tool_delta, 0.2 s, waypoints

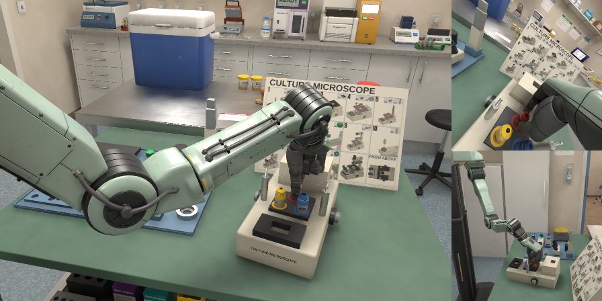R 181 441 707, 1 100 1, 41 -1 91, 9, tips 19 37 149, 21 75 151, 9 54 83, -13 50 75. Camera 561, 1 45 89, 100 -3 0

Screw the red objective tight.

R501500500500500500506t500495500i501504500m500500500r500500500
